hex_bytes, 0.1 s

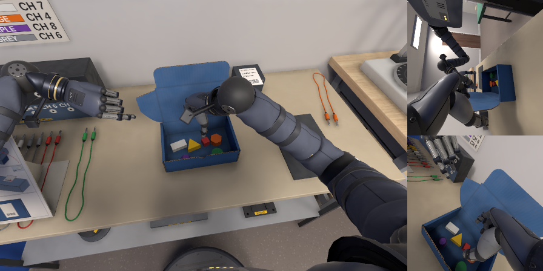R -25 456 375, -10 100 1, -55 -6 83, 49, tips 15 4 125, 15 91 126, 6 44 74, -10 40 66, -21 39 59. L -235 418 392, 54 69 48, -76 15 63, 54, tips 15 2 124, 15 -91 125, 6 -44 75, -10 -40 67, -22 -39 60. Camera 617, 0 81 59, 100 0 0

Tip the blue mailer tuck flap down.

7F07E872E7B38687599D28018438027F87B78058008008008008008008008008008008008008008008009AF8027CF8018018437FA800800800800800800800800800
